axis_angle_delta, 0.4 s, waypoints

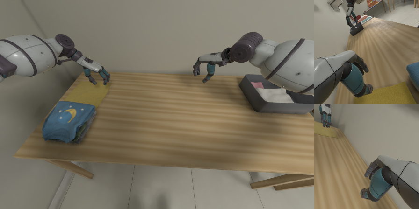R 779 -250 994, 11 3 -99, 86 50 11, 44, tips 21 26 153, 30 90 154, 6 91 154. L 828 371 914, 0 1 -100, -4 100 1, 44, tips 21 -26 153, 30 -90 154, 6 -91 154. Base. Head 0 49. Camera 212 0 1395, 66 0 -75, 0 -100 0

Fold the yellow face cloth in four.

right position: 0.0 0.0 0.0; rotation: 0.93 -0.25 0.28 0.1; thumb: 0.0 0.0 0.0; index: 0.0 0.0 0.0; middle: 0.0 0.0 0.0
left position: 2.4 2.4 -11.1; rotation: 0.24 -0.01 -0.97 7.7; gripper: 4.5; thumb: 0.0 0.0 0.0
base: 0.0 0.0 0.0
